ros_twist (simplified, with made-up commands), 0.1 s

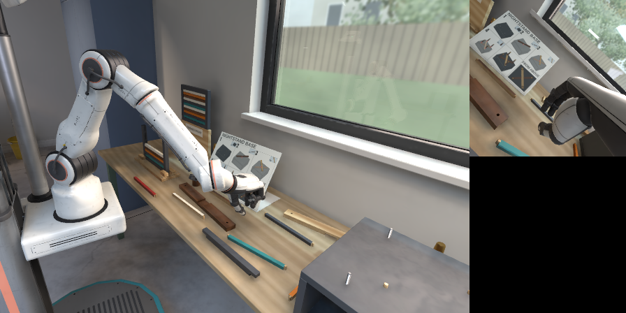R 583 -285 915, 30 3 -95, 90 33 29, 25, tips 21 43 176, 34 90 177, 8 90 178, -14 57 94, -30 55 84. Base. Camera 71 -948 1461, 52 77 -38, 84 -54 5

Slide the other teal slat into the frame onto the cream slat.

twist: {linear: {x: -0.024, y: -0.154, z: -0.148}, angular: {x: 0.21, y: -0.03, z: 0.03}}
gripper: {position: 0.025}
thumb: {thumb_x: 0.000, thumb_y: 0.000, thumb_z: 0.000}
index: {index_x: 0.000, index_y: 0.000, index_z: 0.000}
middle: {middle_x: 0.000, middle_y: 0.000, middle_z: 0.000}
ring: {ring_x: 0.000, ring_y: 0.000, ring_z: 0.000}
little: {little_x: 0.000, little_y: 0.000, little_z: 0.000}
cmd_vel: {linear: {x: 0.000, y: 0.000}, angular: {z: 0.00}}
